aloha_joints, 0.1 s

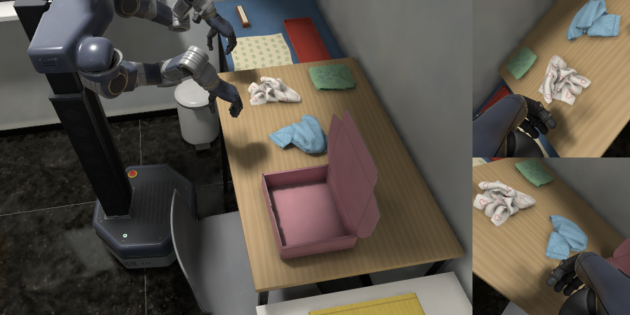R joints -50 59 59 121 -46 -115 -50, 416 -171 1033, -16 -3 -99, 97 17 -17, 47, tips 15 16 124, 21 78 126, 4 77 126, -12 78 121, -28 80 109. L joints 38 54 -53 120 45 -116 36, 418 158 1032, -17 3 -99, -97 18 17, 47, tips 15 -16 124, 21 -78 125, 4 -78 125, -13 -78 121, -28 -80 109. Torso joints 602. Base. Camera 415 -1161 1996, 3 63 -78, 100 -6 -1
[0.671, 0.939, -0.920, 2.099, 0.784, -2.017, 0.621, 0.48, 0.015, -0.016, 0.124, 0.021, -0.078, 0.125, 0.004, -0.078, 0.125, -0.013, -0.078, 0.121, -0.028, -0.080, 0.109, -0.880, 1.029, 1.030, 2.112, -0.797, -2.012, -0.876, 0.49, 0.015, 0.016, 0.124, 0.021, 0.078, 0.126, 0.004, 0.077, 0.126, -0.012, 0.078, 0.121, -0.028, 0.080, 0.109, 0.602, 0.000, 0.000, 0.000]

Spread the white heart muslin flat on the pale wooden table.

[0.668, 0.940, -0.919, 2.109, 0.785, -2.025, 0.629, 0.49, 0.015, -0.016, 0.124, 0.021, -0.078, 0.126, 0.004, -0.078, 0.125, -0.013, -0.078, 0.121, -0.028, -0.080, 0.109, -0.880, 1.029, 1.029, 2.123, -0.798, -2.018, -0.883, 0.49, 0.015, 0.015, 0.125, 0.021, 0.078, 0.126, 0.004, 0.078, 0.126, -0.012, 0.079, 0.121, -0.028, 0.081, 0.109, 0.602, 0.036, 0.019, -0.018]
